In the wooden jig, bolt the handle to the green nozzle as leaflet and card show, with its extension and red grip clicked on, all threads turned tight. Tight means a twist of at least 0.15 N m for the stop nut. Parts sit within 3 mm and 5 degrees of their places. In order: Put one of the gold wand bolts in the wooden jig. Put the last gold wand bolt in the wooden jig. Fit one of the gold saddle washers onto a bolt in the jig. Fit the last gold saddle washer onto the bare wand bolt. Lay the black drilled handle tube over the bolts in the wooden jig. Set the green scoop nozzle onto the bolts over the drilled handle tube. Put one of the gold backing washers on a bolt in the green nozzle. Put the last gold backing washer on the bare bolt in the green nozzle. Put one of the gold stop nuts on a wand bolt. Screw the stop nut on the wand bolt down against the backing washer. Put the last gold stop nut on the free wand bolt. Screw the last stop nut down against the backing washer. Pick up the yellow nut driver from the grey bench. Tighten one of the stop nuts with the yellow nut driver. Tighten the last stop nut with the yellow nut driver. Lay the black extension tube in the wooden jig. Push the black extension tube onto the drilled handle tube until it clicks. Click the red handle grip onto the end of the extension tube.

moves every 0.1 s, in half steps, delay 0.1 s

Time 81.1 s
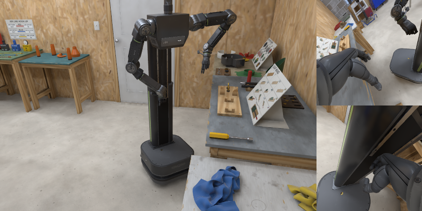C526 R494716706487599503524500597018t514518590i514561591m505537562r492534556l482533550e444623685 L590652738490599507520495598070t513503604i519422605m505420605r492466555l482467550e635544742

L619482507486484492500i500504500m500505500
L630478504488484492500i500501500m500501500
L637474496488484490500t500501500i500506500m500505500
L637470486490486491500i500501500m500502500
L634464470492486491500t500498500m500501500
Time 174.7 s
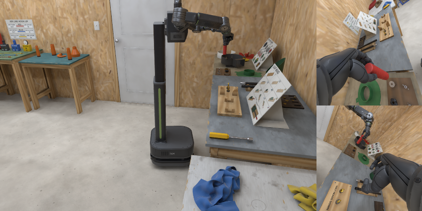C526 R615584670511598517551480584019t514518591i514561592m505536562r492534555l482533550e528533635 L648607791501600498472502596022t513481605i520446605m505447605r492464547l482465543e591578866

B498452501
B498456500
B498466500
B499481500
B501491500
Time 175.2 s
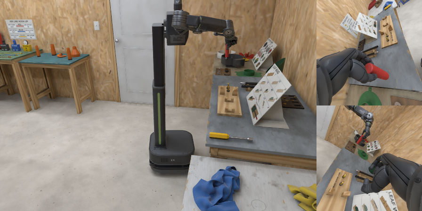C526 R613585644511598518551479583019t514518591i514561592m505536562r492534555l482533550e527533612 L646607766501600500472501596022t513481605i520446605m505446605r492464547l482465543e589578843

B506488500
B513476501
B520463501
B524454500
B526450499
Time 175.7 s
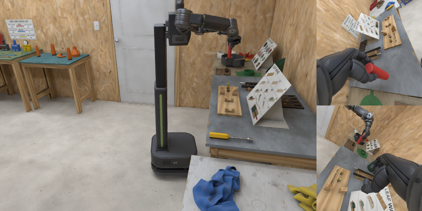C526 R619584636511598517551480584019t514518591i514561592m505536562r492534555l482533550e532533601 L651607757501600498472502596022t513481605i520446605m505447605r492464547l482465543e594579831

B526451500
B523457501
B517467501
B510481500
hold
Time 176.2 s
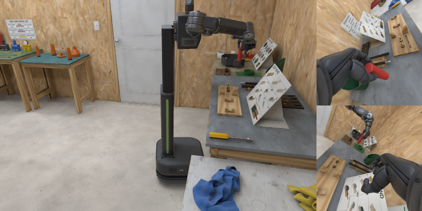C526 R631585610510598518551479584019t514518591i514561592m505536562r492534555l482533550e543533577 L664607732501600499472501596022t513481605i520446605m505447605r492464547l482465543e605578808

hold
hold
hold
hold
hold
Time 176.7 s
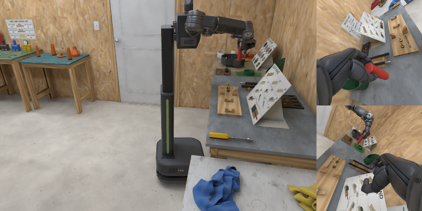C526 R630584611511598518551479584019t514518591i514561592m505536562r492534555l482533550e544533575 L663607733501600499472501596022t513481605i520446605m505447605r492464547l482465543e606578806

hold
hold
hold
L508516499
L521536489
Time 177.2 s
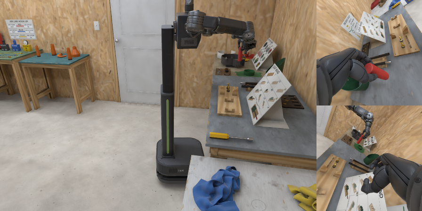C526 R631585610511598518551479584019t514518591i514561592m505536562r492534555l482533550e544533575 L663607732501600499472501596022t513481605i520446605m505447605r492464547l482465543e606578806

L537560480
L547576473
L553588471
L554594470
L554598470
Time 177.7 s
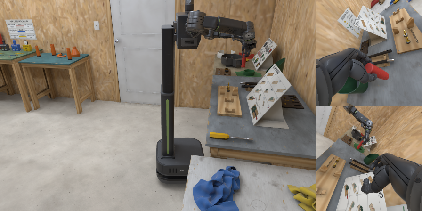C526 R631585610511598518551479584019t514518591i514561592m505536562r492534555l482533550e544533575 L673622727500600499472501596022t513481605i520446605m505447605r492464547l482465543e610584798

L554600470
L547600473
L537598480
L521590489
L509574496
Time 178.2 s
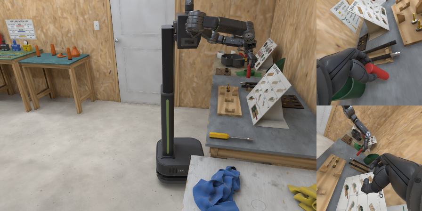C526 R631585610511598518551479584019t514518591i514561592m505536562r492534555l482533550e544533575 L683643721500600499472501596022t513481605i520446605m505446605r492464547l482465543e616591783

L500548500
hold
hold
hold
hold
hold
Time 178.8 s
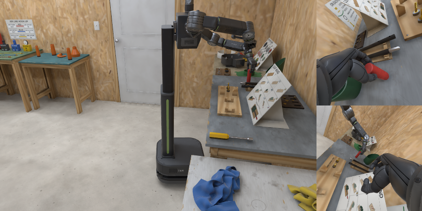C526 R631585610511598518551479584019t514518591i514561592m505536562r492534555l482533550e544533575 L684651720501600499472501596022t513481605i520446605m505446605r492464547l482465543e616594778

hold
L499498503
L500498500
L500498500t500481495i498511496
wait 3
L496502502
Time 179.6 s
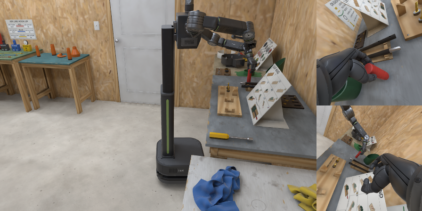C526 R631585610511598518551479584019t514518591i514561592m505536562r492534555l482533550e544533575 L685651720501600499472501596022t511481605i520447605m505446605r492464547l482465543e616594778

L496506502
L496510502t503481495
L498510501
L498510501
L498510501
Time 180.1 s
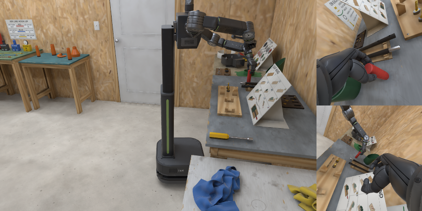C526 R631585610511598518551479584019t514518591i514561592m505536562r492534555l482533550e544533575 L684653720501600499472501596022t512481605i520447605m505446605r492464547l482465543e616594777

hold
L497504503
hold
L499498503
L499498503
hold
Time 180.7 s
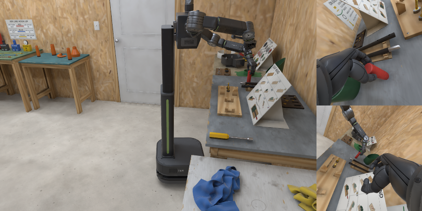C526 R631585610511598518551479584019t514518591i514561592m505536562r492534555l482533550e544533575 L684654720501600499472501596022t512481605i520447605m505446605r492464547l482465543e616595777

hold
hold
hold
Lt502485497i498508498m500506498
L497500503t501495499i499503499m500502499
Lt500501500i500499500m500499500
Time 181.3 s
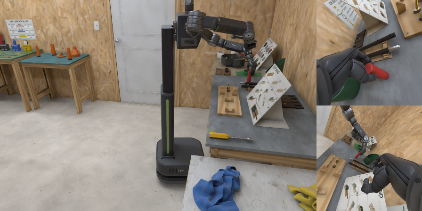C526 R631585610511598518551479584019t514518591i514561592m505536562r492534555l482533550e544533575 L685654720501600499472501596023t512482605i520446605m505446605r492464547l482465543e616595777

Lt500501500m500499500
Lt500502500i500498500m500498500
Lt500502500i500498500m500498500
Lt500505500i500493500m500492500r500501501l500500501
Lt500509500i500488500m500487500r500502503l501502502
Lt500511500i500485500m500485500r500501505l500501503
Lt500507500r500501504l501502504
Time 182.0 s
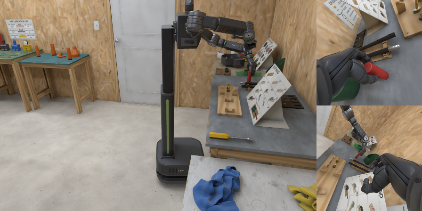C526 R631585610511598518551479584019t514518591i514561592m505536562r492534555l482533550e544533575 L685654720501600499472501596038t512488605i520438605m505438605r492465548l482466543e616595777

Ll500501505
Lt501500500r500500502
Lr500500502
hold
Lr500500502
hold
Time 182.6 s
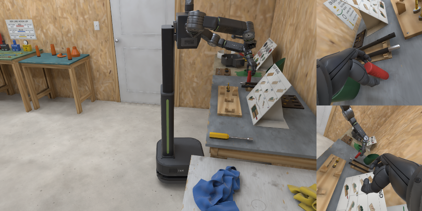C526 R631585610511598518551479584019t514518591i514561592m505536562r492534555l482533550e544533575 L685654720501600499472501596054t513494605i520427605m505427605r492466554l482468549e616595777

hold
L496474502l500500501
L494450507
L489430529498492501500
L481424556497482503500
L470428587496474506500
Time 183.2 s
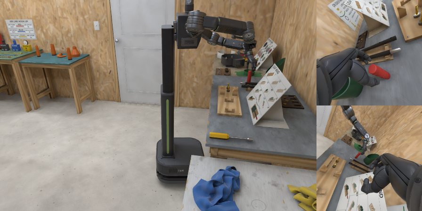C526 R631585610511598518551479584019t514518591i514561592m505536562r492534555l482533550e544533575 L684646722501600499469501595054t513494605i520427605m505427605r492466555l482468550e615593781

L463434610495468509500
L459440622496466511500
L457442626496464511500
L457442626496464511500
L457444626496464511500
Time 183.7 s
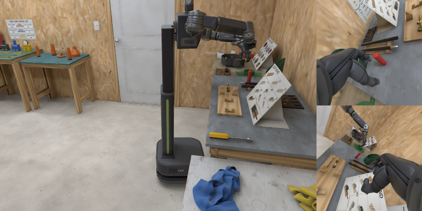C526 R631585610511598518551479584019t514518591i514561592m505536562r492534555l482533550e544533575 L676632746496600496447502585054t513494605i520427605m505427605r492466555l482468550e605587802

L458442625495464509500
L458444625495466509500
L461446615494468507500
L465454600494472507500
L477468567
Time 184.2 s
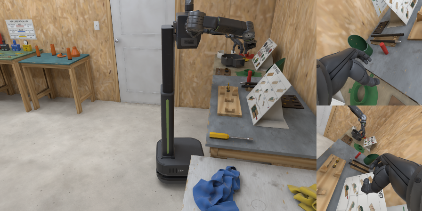C526 R631585610511598518551479584019t514518591i514561592m505536562r492534555l482533550e544533575 L668620771492599491428501569054t513494605i520427605m505427605r492466555l482468550e588577820

hold
hold
hold
hold
hold
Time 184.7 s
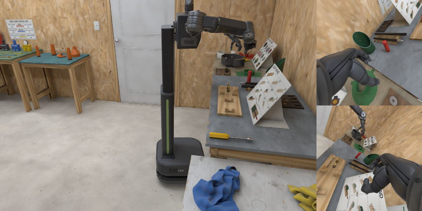C526 R631585610511598518551479584019t514518591i514561592m505536562r492534555l482533550e544533575 L666618777491599489424501565054t513494605i520427605m505427605r492466555l482468550e583572823

L496498502500498500500
hold
B503496494
B509488484
B515478472
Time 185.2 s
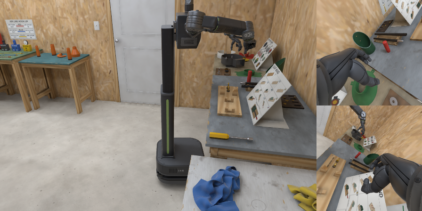C526 R630584609511598517552479583019t514518591i514561592m505536562r492534555l482533550e544533574 L667617775491599488424501565054t513494605i520427605m505427605r492466555l482468550e584572822

B521470461
L504498485 B526462451
B530455443
B533450437
B535447432
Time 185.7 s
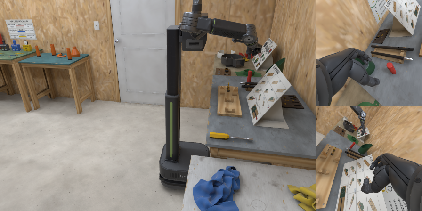C526 R625585573514598515565479573019t514518591i514561592m505536562r492534555l482533550e535533557 L691618731489599490437501577054t513494605i520427605m505427605r492466555l482468550e614572796

B537444428
B537443427
B536444428
B535447432
B533451437
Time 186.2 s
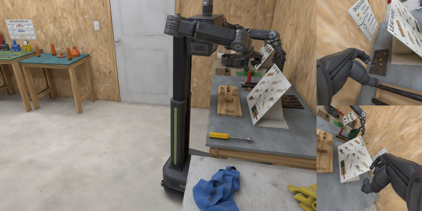C526 R605585523517598511582479553019t514518591i514561592m505536562r492534555l482533550e513533531 L709618657487599494459500591054t513494605i520427605m505427605r492466555l482468550e652572741

B529456443
B525462452
B520470462
B515479472
B509488484
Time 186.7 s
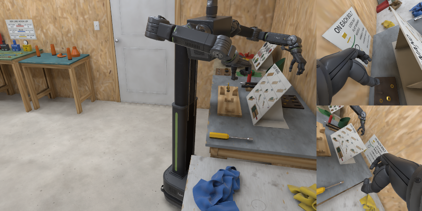C526 R582585492519598508590479537019t514518591i514561592m505536562r492534555l482533550e493533517 L710617605486599497477500597054t513494605i520427605m505427605r492466555l482468550e670572695

hold
hold
hold
hold
hold
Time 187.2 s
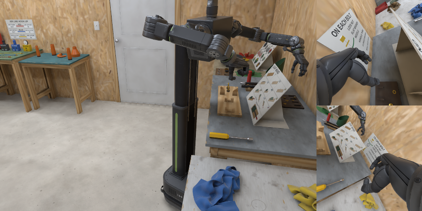C526 R581584491519598507591479536019t514518591i514561592m505536562r492534555l482533550e490533515 L710617602486599496478501598054t513494605i520427605m505427605r492466555l482468550e672572688

hold
hold
hold
hold
hold
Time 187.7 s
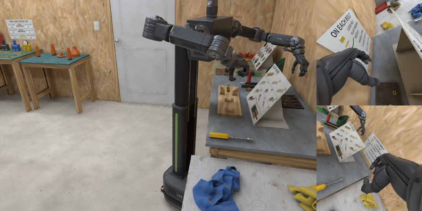C526 R581585490519598508591479536019t514518591i514561592m505536562r492534555l482533550e490533514 L710617601486599496478500598054t513494605i520427605m505427605r492466555l482468550e672572688

hold
hold
hold
Lt500501500i500498500m500502499
Lt500506500i498493500m499516493
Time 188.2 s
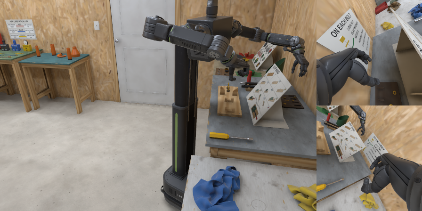C526 R581585490519598508591479536019t514518591i514561592m505536562r492534555l482533550e490533514 L710618601486599496478500598054t513494605i520427605m505427605r492466555l482468550e672572688

Lt500511500i495488500m499530479
Lt500514499i494487499m500531466
Lt500511498i495491498m502520466
hold
hold
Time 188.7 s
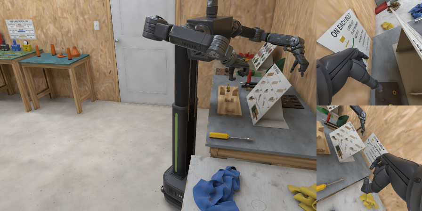C526 R581585490519598508591479536019t514518591i514561592m505536562r492534555l482533550e490533514 L710617601486599496478501598059t513509604i514412604m505463568r492466555l482468550e672572688

Lm500500497
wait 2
E506500
E526499
E557498
E591497
